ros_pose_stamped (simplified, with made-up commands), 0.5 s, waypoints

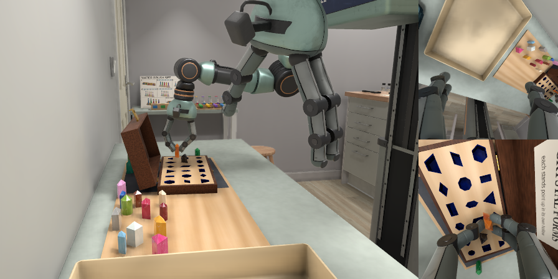R 426 -360 104, 13 -4 -99, 95 -27 14, 7, tips 0 -13 145, 12 11 146, -12 12 146. L 363 281 279, 0 -26 -97, 50 -84 22, 126, tips 0 75 145, 12 -74 147, -12 -74 147. Base. Camera 505 658 348, -17 -96 -21, -98 17 0
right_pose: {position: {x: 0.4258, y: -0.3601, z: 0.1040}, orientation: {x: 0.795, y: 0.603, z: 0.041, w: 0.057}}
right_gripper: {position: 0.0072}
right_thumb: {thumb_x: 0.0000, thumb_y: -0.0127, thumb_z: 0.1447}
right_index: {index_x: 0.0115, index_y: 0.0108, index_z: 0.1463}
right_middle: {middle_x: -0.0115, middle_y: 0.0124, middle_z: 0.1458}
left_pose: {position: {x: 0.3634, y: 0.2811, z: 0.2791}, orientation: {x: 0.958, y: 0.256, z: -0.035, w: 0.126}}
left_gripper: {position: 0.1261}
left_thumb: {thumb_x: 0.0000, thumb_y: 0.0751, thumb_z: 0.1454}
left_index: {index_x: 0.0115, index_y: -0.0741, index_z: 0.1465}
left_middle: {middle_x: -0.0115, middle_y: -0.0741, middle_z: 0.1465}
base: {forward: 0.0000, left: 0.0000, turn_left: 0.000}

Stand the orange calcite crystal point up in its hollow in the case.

right_pose: {position: {x: 0.4117, y: -0.2510, z: 0.1020}, orientation: {x: 0.744, y: 0.665, z: 0.047, w: 0.052}}
right_gripper: {position: 0.0000}
right_thumb: {thumb_x: 0.0000, thumb_y: -0.0038, thumb_z: 0.1407}
right_index: {index_x: 0.0115, index_y: 0.0036, index_z: 0.1437}
right_middle: {middle_x: -0.0115, middle_y: 0.0075, middle_z: 0.1438}
left_pose: {position: {x: 0.3633, y: 0.2818, z: 0.2789}, orientation: {x: 0.958, y: 0.256, z: -0.034, w: 0.126}}
base: {forward: 0.0000, left: -0.0001, turn_left: 0.000}
